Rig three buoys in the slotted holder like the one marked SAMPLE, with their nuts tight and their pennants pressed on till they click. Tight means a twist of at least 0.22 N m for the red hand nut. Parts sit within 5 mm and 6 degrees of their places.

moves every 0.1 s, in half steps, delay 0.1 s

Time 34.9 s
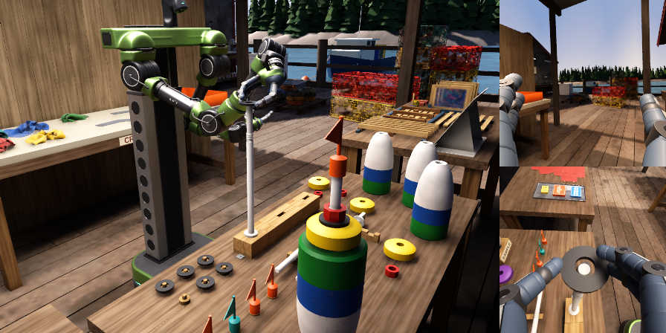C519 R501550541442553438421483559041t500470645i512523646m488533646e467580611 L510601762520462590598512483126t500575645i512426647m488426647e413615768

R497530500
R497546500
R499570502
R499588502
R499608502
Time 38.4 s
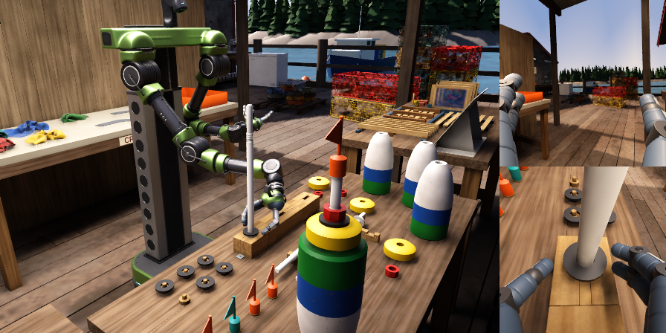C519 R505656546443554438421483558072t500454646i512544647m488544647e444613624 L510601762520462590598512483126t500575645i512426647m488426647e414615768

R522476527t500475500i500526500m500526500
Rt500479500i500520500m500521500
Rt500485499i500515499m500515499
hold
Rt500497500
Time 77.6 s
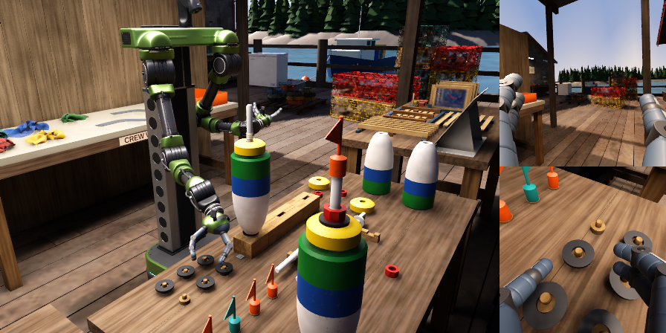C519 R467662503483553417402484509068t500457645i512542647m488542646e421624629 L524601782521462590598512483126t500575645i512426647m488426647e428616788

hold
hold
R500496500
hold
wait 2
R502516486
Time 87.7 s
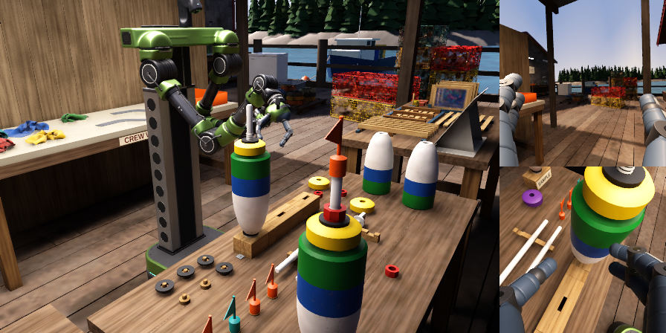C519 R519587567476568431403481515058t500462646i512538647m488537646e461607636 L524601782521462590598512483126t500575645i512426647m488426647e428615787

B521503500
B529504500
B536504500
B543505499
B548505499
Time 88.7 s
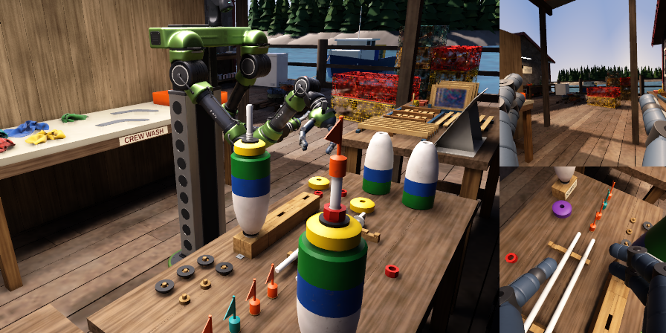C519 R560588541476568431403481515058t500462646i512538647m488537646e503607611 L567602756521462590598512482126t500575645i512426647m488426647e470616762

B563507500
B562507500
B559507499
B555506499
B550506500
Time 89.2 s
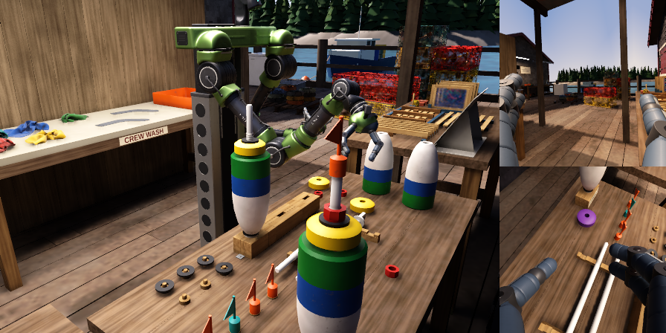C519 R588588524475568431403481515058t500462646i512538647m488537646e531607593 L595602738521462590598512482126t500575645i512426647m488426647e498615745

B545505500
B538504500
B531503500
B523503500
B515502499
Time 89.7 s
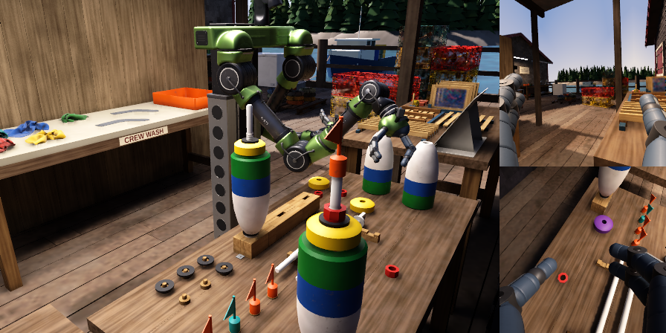C519 R605588513476568431403481515058t500462646i512538647m488537646e547607583 L612602728521462590598512482126t500575645i512426647m488426647e514615734

B507501500
hold
hold
hold
hold
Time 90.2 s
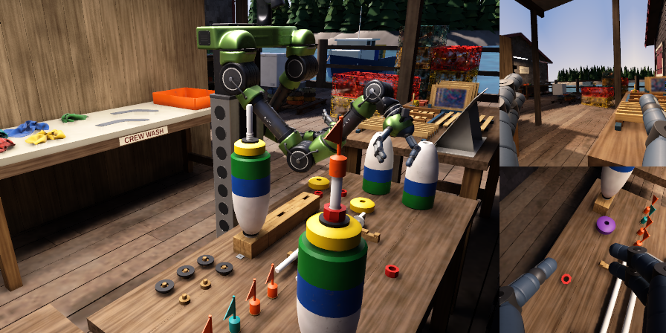C519 R606587513476568431403481515058t500462646i512538647m488537646e549607582 L612601727521462590598512482126t500575645i512426647m488426647e516615734

hold
hold
hold
hold
R500534494510504495500
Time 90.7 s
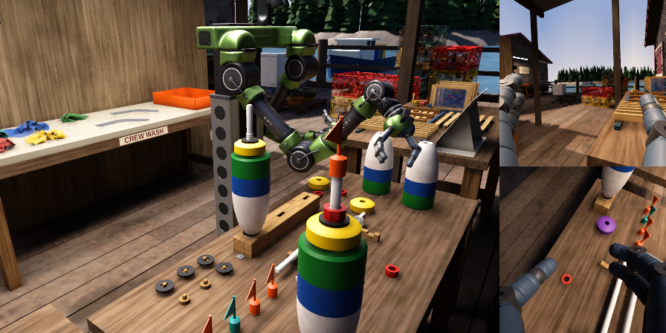C519 R606588513476568431403481515058t500462646i512538647m488537646e549607582 L613601727521462590598512482126t500575645i512426647m488426647e516615733

R503572487522506490500
R506612478533510483500
R504632474540512479500
R504646474544514477500
R502652476547516477500
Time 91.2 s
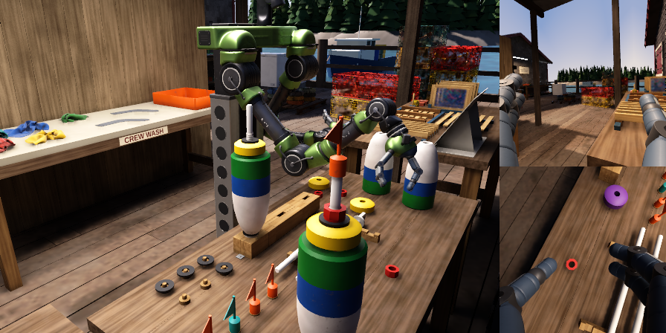C519 R608612509480585452403488519058t500462646i512538647m488537646e542611578 L613601727521462590598512482126t500575645i512426647m488426647e516616733

R502652476548516475500
R500654476548516475500
R500648479545516475500
R497636482541516477500
R498614487534514479500
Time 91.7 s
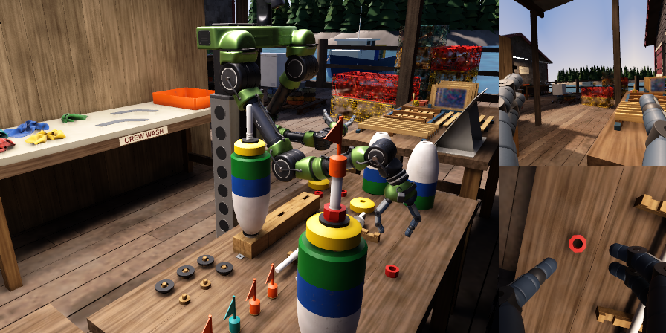C519 R608647504492599488405496530058t500462646i512538647m488537646e534613573 L613601727521462590598512482126t500575645i512426647m488426647e516615733

R498588490526512483500
R498552496515508489500
hold
hold
hold
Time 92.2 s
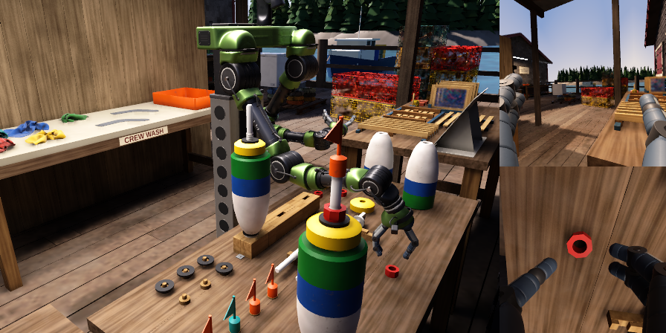C519 R608659503500600500406500535058t500462646i512538647m488537646e532613571 L613601727521462590598512482126t500575645i512426647m488426647e516615733

R504520501
R508544499t500504500i500496500m500496500
R508562499t500505500i500495500m500495500
R506564500t500505500i500495500m500495500
R502556501t500505500i500495500m500495500
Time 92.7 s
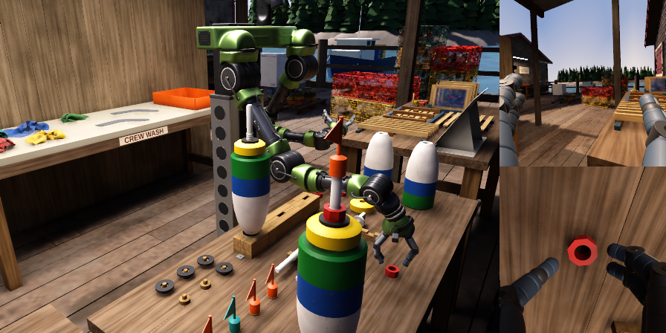C519 R610669503500600500406500535051t500466646i512534647m488533647e533613570 L613601727521462590598512482126t500575645i512426647m488426647e516615733

R500544503t500505500i500495500m500495500
R499524502t500505500i500495500m500495500
R499510502t500505500i500495500m500495500
Rt500505500i500495500m500495500
Rt500505500i500495500m500495500
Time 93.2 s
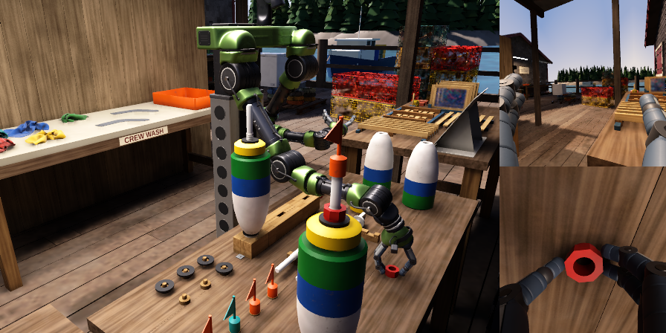C519 R610675503500600500406500535037t500473646i512527647m488526647e533613570 L613601727521462590598512482126t500575645i512426647m488426647e516615733

Rt500505500i500495500m500495500
Rt500503499i500498499m500498499
Rt500507498i500496499m500496499
R499498502500498500500t500511496i500492498m500493498
Ri500491498m500492498
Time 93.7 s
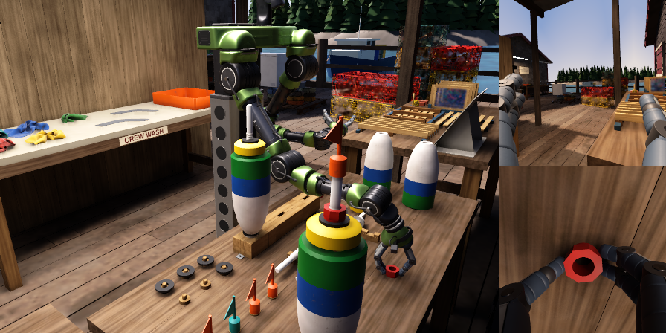C519 R610675503500600500406500534034t500475645i512526647m488525647e533613570 L613601727521462590598512482126t500575645i512426647m488426647e516615733

R499492502500500500500t500511497i500490498m500491498
R499468502
R498438499499502502500
R494412492492498509500i500490497
R489398482486496519500
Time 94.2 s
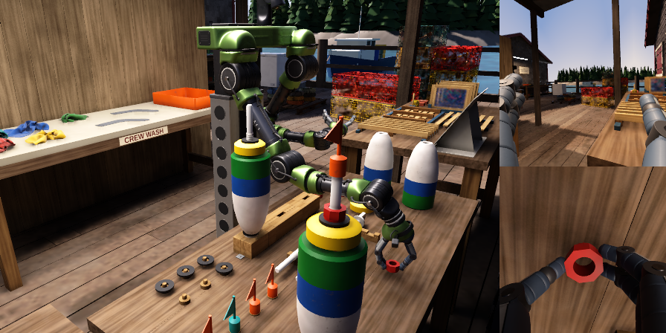C519 R610666503498600498406499534033t500475645i512526647m488524647e533613571 L613601727521462590598512482126t500575645i512426647m488426647e516615733

R482384472478494531500
R478372465470492540500
R475368462468492543500
R475374465469492542500
R477394472474494536500
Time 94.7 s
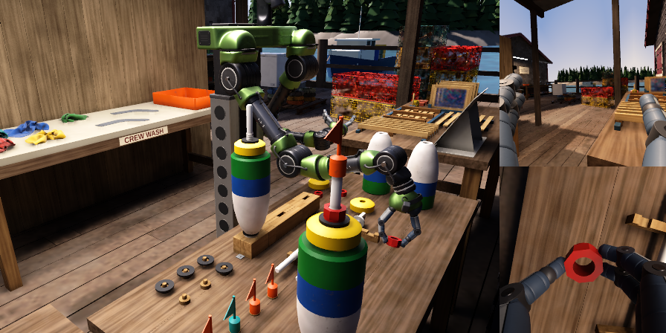C519 R604638494471593477407479531033t500475645i512526646m488524647e541605568 L613601727521462590598512482126t500575645i512426647m488426647e516615733

R481418479478496529500
R488450487487498518500
R494476495
hold
hold
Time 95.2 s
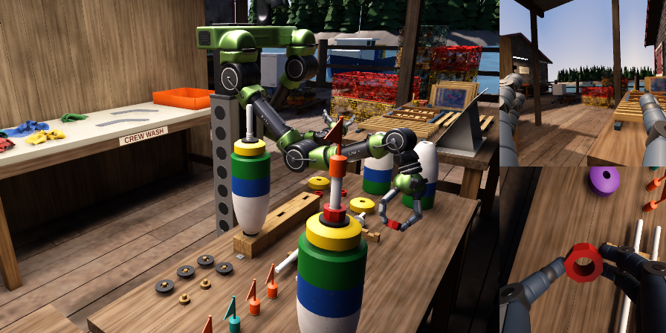C519 R602627491460586467410470532033t500475645i512526646m488524647e545602567 L613601727521462590598512482126t500575645i512426647m488426647e516615733

hold
B497500500
B488500500
B475500500
R493494505498500499500 B461499499
B451499499
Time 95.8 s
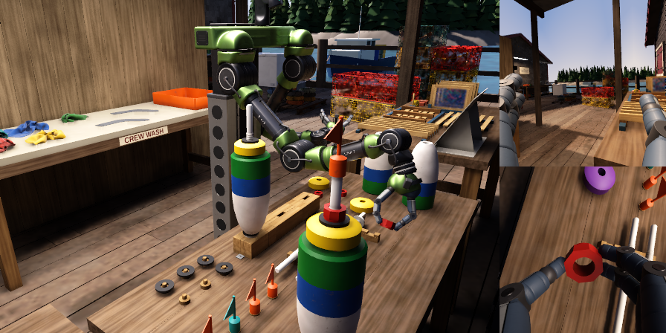C519 R594628496460586468410470532033t500475645i512526646m488524647e537602573 L606602732521462590598512482126t500575645i512426647m488426647e508615740

B443499499
B439499499
B438499499
B440500500
B444500500
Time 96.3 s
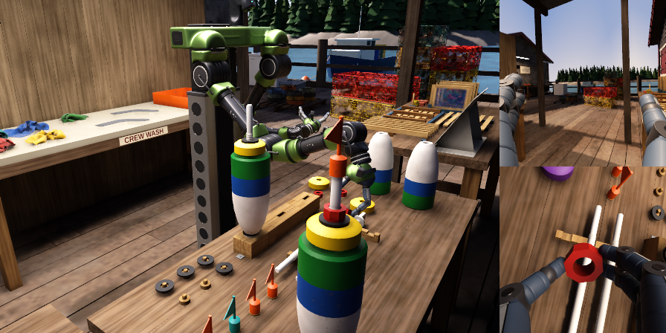C519 R567627516460586467410470532033t500475645i512526646m488524647e511602593 L579601752521462590598512482126t500575645i512426647m488426647e483615759

B452499499
B462499499
B473500500
B486500500
B497503500
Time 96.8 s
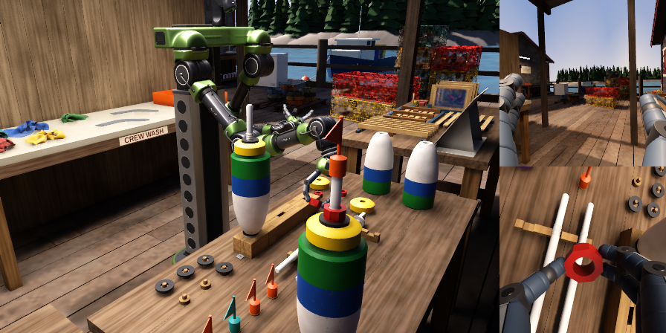C519 R552627528460586467410471533033t500475645i512526646m488524647e496602604 L564601764522462590598512482126t500575645i512426647m488426647e468616771

B501511500
B500522500
B499533500
B499543500
B499551501
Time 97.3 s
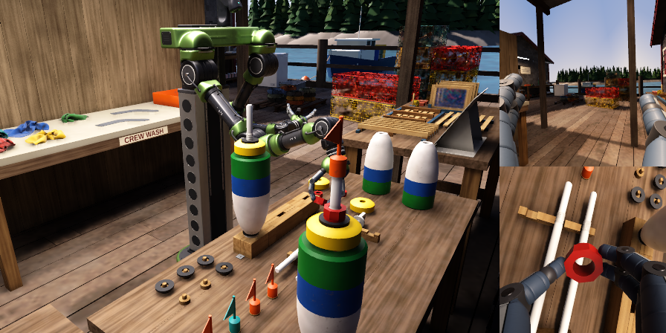C519 R561627538460586468410471532033t500475645i512526646m488524647e505602615 L573601774522462590598512482126t500575645i512426647m488426647e476615781

B499557501
B499562500
B499565500
B499566500
B499565501
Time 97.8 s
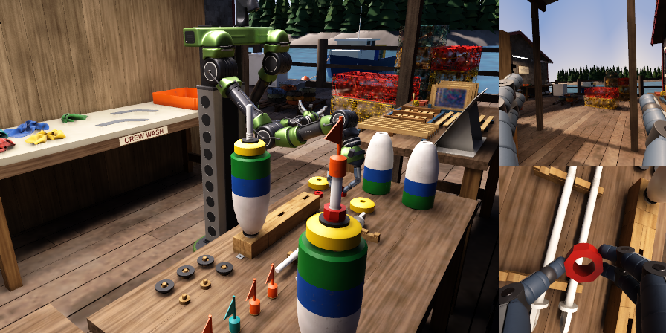C519 R582627565460586467410470532033t500475645i512526646m488524647e526602642 L594601801522462590598512482126t500575645i512426647m488426647e497615808

B499563501
B500558501
B500552500
B499544500
B499536500
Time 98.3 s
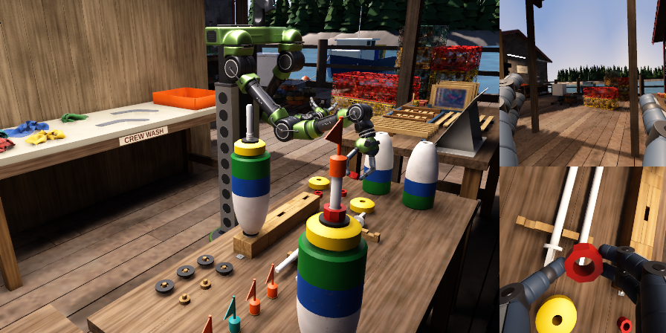C519 R601627590460585467410470532033t500475645i512526646m488524647e545602666 L613602826521462590598512482126t500575645i512426647m488426647e516615832

B500525500
B500514500
hold
hold
hold
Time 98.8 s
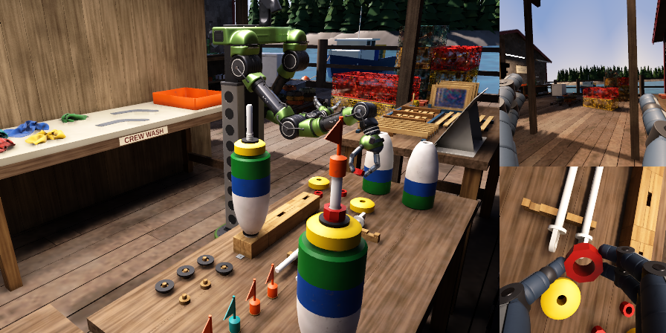C519 R605627595460586467410470532033t500475645i512526646m488524647e549602671 L617601831521462590598512482126t500575645i512426647m488426647e520615838

hold
hold
hold
hold
hold
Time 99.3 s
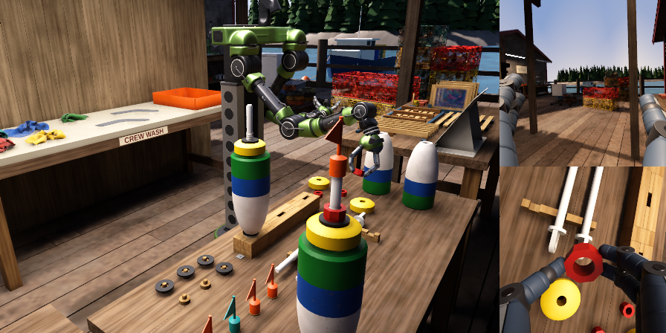C519 R605627595460586467410470532033t500475645i512526646m488524647e549602671 L617602831521462590598512482126t500575645i512426647m488426647e520615838

hold
R476476485503506497500
R452450467505512494500
R424424447506518490500
R409412437509522487500
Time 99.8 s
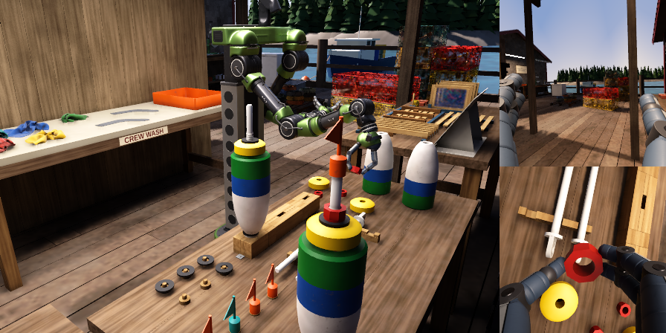C519 R599620590461588472411472537033t500475645i512526646m488524647e547600667 L617602831521462590598512482126t500575645i512426647m488426647e520615838

R397404432509524487500
R394400430510524485500
R392398433509522487500
R390398434507522485500
R389398436507522485500
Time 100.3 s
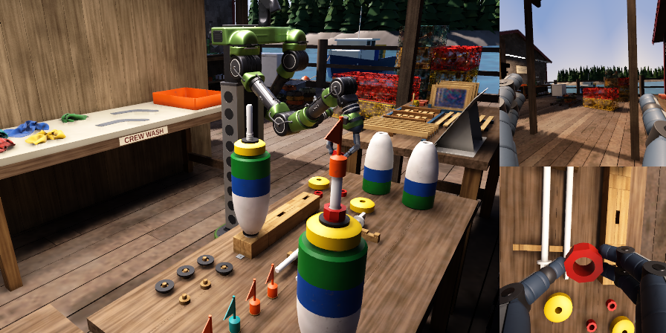C519 R575598575468593485416479551033t500475645i512526646m488524647e539591651 L617601831521462590598512482126t500575645i512426647m488426647e520615838

R389398436506524484500
R388398437506524484500
R388398440506522484500t500509497m500491497
R385398443503522484500
R385398446503522484500
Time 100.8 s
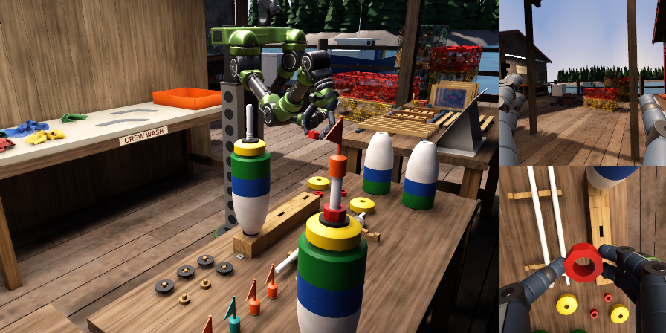C519 R550576560478597494425487564033t500475645i512525646m488524646e526576635 L617601831521462590598512482126t500575645i512426647m488426647e520615838

R386398449502522483500
R383396452502520483500
R382398456502520483500
R379400459503520484500
R383406465502520486500
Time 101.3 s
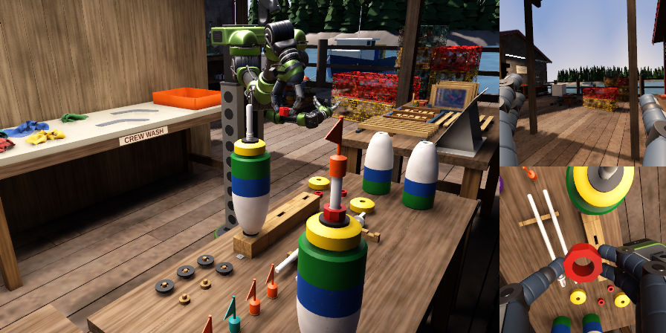C519 R524554548491600499435494576033t500475645i512525646m488523646e508556625 L617601831521462590598512482126t500575645i512426647m488426647e520615838

R390414468499518486500
R406432474498514487500
R425450483498512490500
R455472490
R481486497
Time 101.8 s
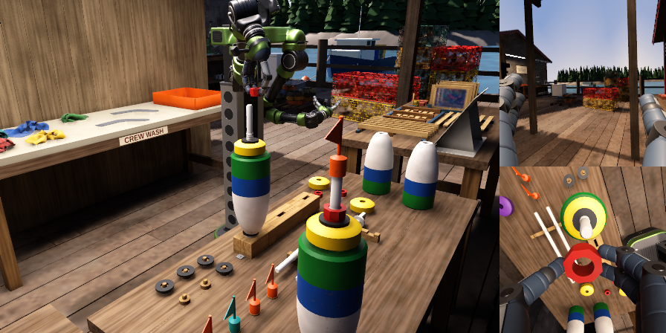C519 R504540542500600500444500583033t500475645i512525646m488523646e495540622 L616601831521462590598512482126t500575645i512426647m488426647e520616837

R496494502
R500498503500500500500
R499498504
hold
hold
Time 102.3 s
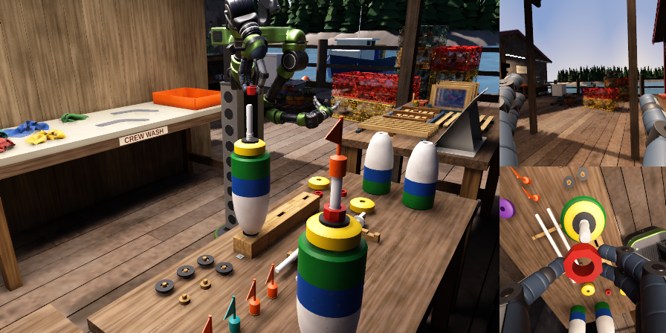C519 R504539542500600500444500583033t500475645i512525646m488523646e494539622 L617601831521462590598512482126t500575645i512426647m488426647e520616837

hold
R502496504
R503496505
hold
hold
hold
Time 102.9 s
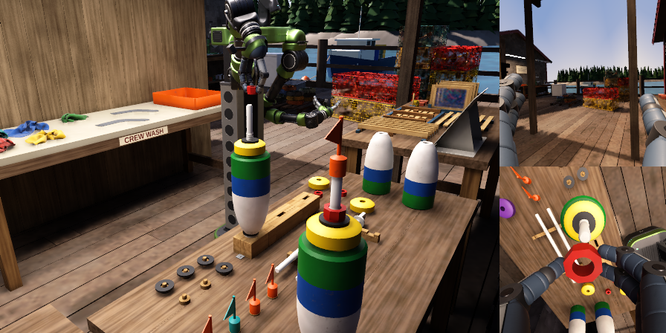C519 R504539542500600500444500583033t500475645i512525646m488523646e494540622 L617601831521462590598512482126t500575645i512426647m488426647e520616837

R487514500
R477528496500500503500
R477538496
R487534500
R496526502
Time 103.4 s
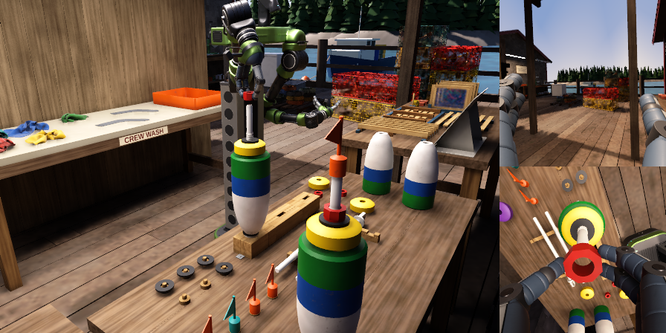C519 R501545541499600500444499583033t500475645i512525646m488523646e493544622 L616601831521462590598512482126t500575645i512426647m488426647e520616837

R499516504
R499514504
R499514504
R500522503
R500534503
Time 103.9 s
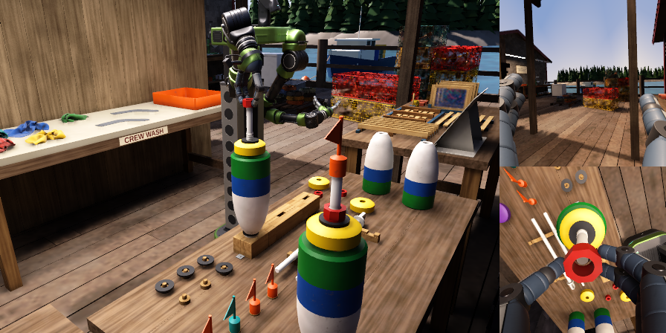C519 R500550541498600500444499583033t500475645i512525646m488523646e493548623 L617601831521462590598512482126t500575645i512426647m488426647e520616837

R500554503
R500568503
R499578504
R499578504
R499566504
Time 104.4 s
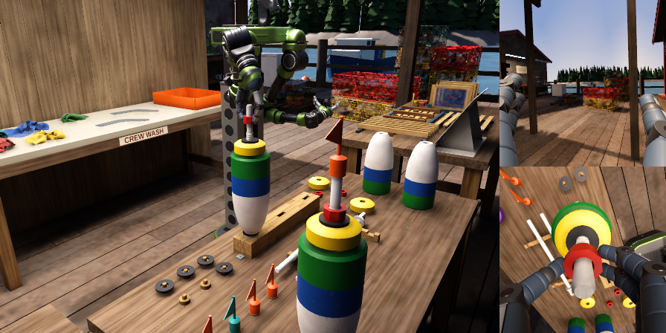C519 R500565541498600500444499583033t500475645i512525646m488523646e493561625 L617601831521462590598512482126t500575645i512426647m488426647e520616837

R500552503
R500528503
hold
hold
R500498503498498499500t500508499i500493499m500494499
R499496502500492497500t500503500i500498500m500498500
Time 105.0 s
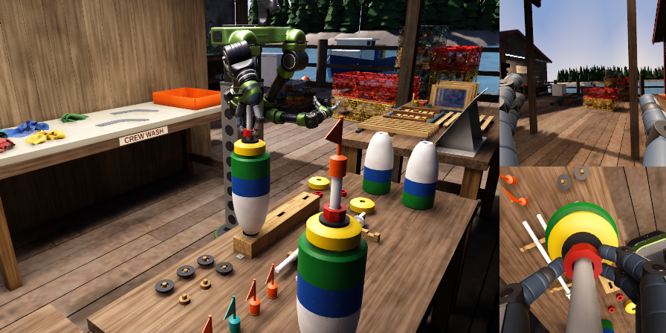C519 R500572541498600500444499583032t500475645i512525646m488523646e493566626 L617601831521462590598512482126t500575645i512426647m488426647e520616837

R499494502500460497500t500499500i500501500m500501500
R499496502501426498500t500498500i500502500m500502500
R499496504500404500500t500497500i500503500m500503500
R499496504500396500500t500496500i500504500m500504500
R500496506498394499500i500503500
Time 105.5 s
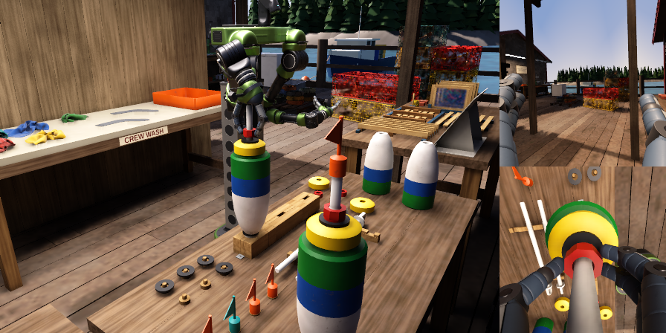C519 R500572541499600500413499550038t500472645i512528647m488526646e489557624 L617601831521462590598512482126t500575645i512426647m488426647e520616837

R500496503500400497500t500504500i500495500m500496500
R500496503500434497500t500508500i500489500m500496500
R502494504500476500500t500510500i500490500m500496500
R499498504500532500500t500501500i500499500m500499500
R500498503500576500500t500505498i500497498m500495499
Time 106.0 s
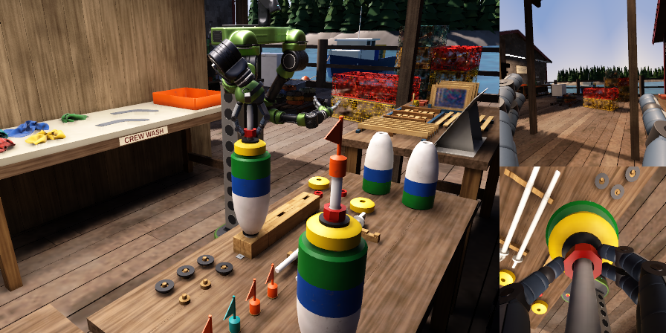C519 R500572541500600500400500500034t500474646i512525648m488526647e489545623 L617601831521462590598512482126t500575645i512426647m488426647e520616837

R499500502500608500500t500511496i500492497m500490497
R500498503500624500500t500515494i500489496m500487496
R500496503497634500500t500514495
R500496503497638500500t500512496i500491497m500488497
R500496503497612500500t500506499i500495499m500494499
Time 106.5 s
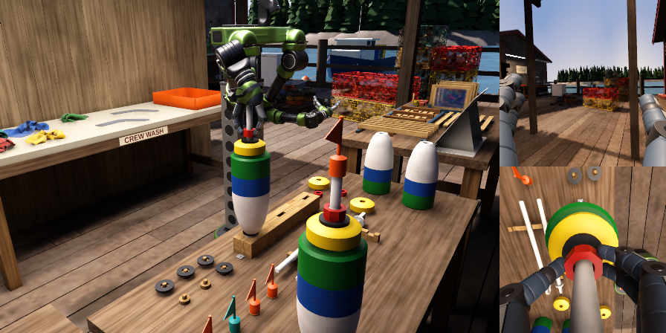C519 R500572541499600501437499577032t500475645i512524646m488525646e493565626 L617601831521462590598512482126t500575645i512426647m488426647e520616837

R500496503498564499500t500500501i500500501m500500501
R502496504500498500500t500499500i500502500m500502500
R500496506500432500500t500498500i500503500m500503500
R499498504500386500500t500497499i500504499m500504499
R500498503500366500500t500495500i500505500m500504500
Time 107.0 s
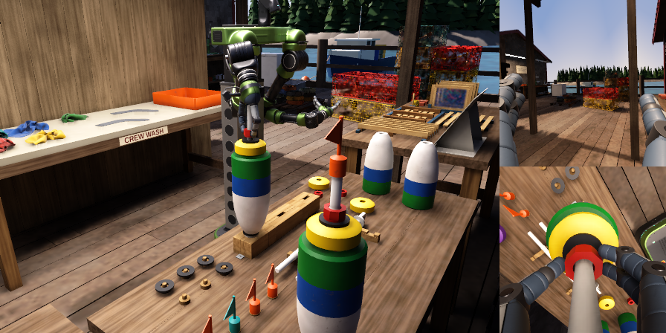C519 R500572541500600501447499585037t500473645i512526646m488528647e492565626 L617601831521462590598512482126t500575645i512426647m488426647e520616837

R500496503498366499500t500495500
R502496504498372499500
R502496504500388497500t500505500i500495500m500495500
R500496506500430497500t500509500i500492500m500492500
R499496504500478497500t500504499i500497499m500496499
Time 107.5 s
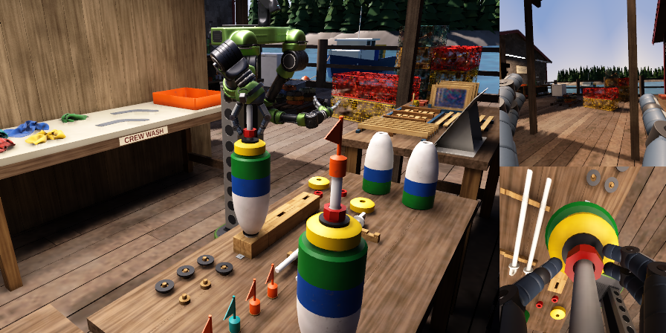C519 R501572541499600500400499504041t500470645i512528646m488529647e489544623 L617601831521462590598512482126t500575645i512426647m488426647e520616837

R497498503500536500500t500502500i500497500m500497500
R499498502500580500500t500503499m500497499
R500500503500610500500t500510498i500493499m500493499
R500498503500626500500t500514496i500490497m500490497
R500498503497634500500t500511497i500493498m500491498
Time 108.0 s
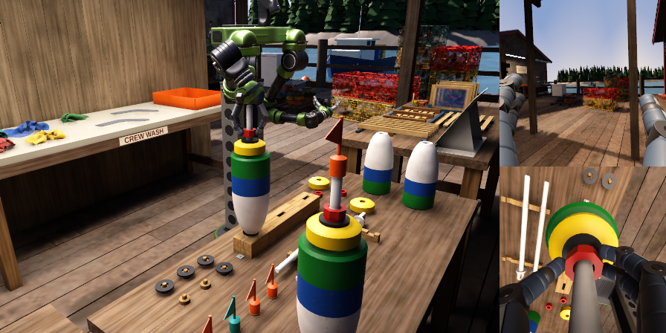C519 R500572541500600501411499546033t500475645i512524646m488525646e490560625 L617601831521462590598512482126t500575645i512426647m488426647e520616837

R500498503497638500500t500511497i500492498m500490497
R502496504497608500500t500505499i500497499m500495499
Rt500499500i500501500m500501500
R500496503500490500500t500498500i500502500m500502500
R500498503502426501500t500497500i500503500m500503500
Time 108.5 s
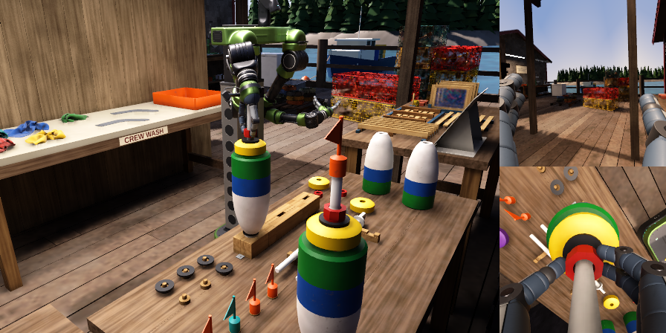C519 R500572541500600500470500595034t500474645i512524646m488526646e495568627 L617601831521462590598512482126t500575645i512426647m488426647e520616837

R499498504500384500500t500496500i500504500m500504500
R500498503500364500500t500495500i500505500m500504500
R499496504498366499500t500496500
R502496504500374497500i500503500
R502496504500392497500t500506500i500494500m500494500
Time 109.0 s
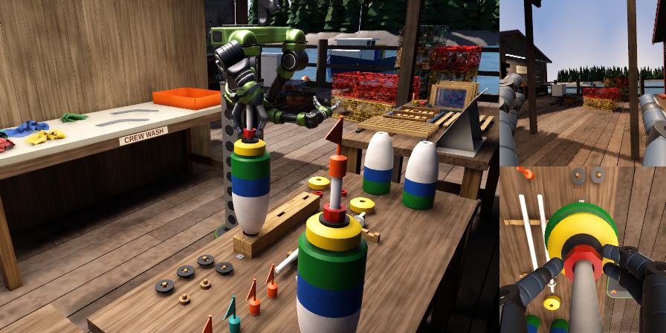C519 R500572541499600500406499535045t500469645i512530646m488531646e489553624 L616601831521462590598512482126t500575645i512426647m488426647e520616837

R502496504500434497500t500511500i500489500m500488500
R500496506498484499500t500508500i500493500m500492500
R499498504500542500500t500503499i500498499m500498499
R499498502500582500500t500508497i500494498m500495498
R499498502500612500500t500513495i500490497m500491497
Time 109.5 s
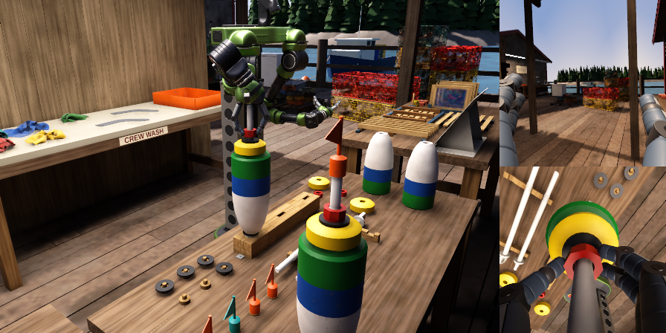C519 R500572541499600500401499514034t500474645i512525646m488525647e489551623 L617601831521462590598512482126t500575645i512426647m488426647e520616837

R500498503500626500500
R500498503498636499500t500513496i500487497m500489497
R500498503497636500500
R500496503497604500500
R500496503497558500500
